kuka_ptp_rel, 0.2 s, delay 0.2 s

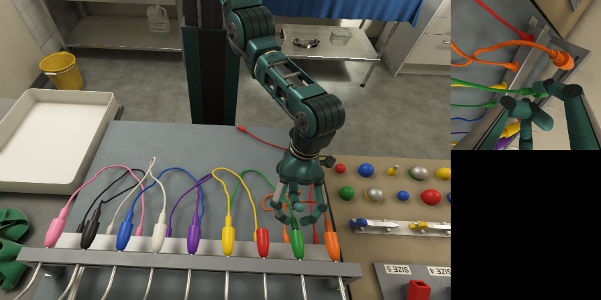R joints -25 45 48 1 -95 26, 647 226 998, 62 0 -78, 78 -1 62, 30, tips 0 29 106, 18 10 147, -18 10 147. Torso joints 824. Base. Camera 876 68 1526, -61 0 -79, -3 100 3

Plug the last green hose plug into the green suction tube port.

PTP_REL {A1 0.06, A2 0.24, A3 -0.58, A4 0.03, A5 0.30, A6 -0.07}
GRIP(34.6)
SET_index({index_x -4.2, index_y -3.2, index_z 1.2})
SET_middle({middle_x 5.0, middle_y -3.1, middle_z 1.2})
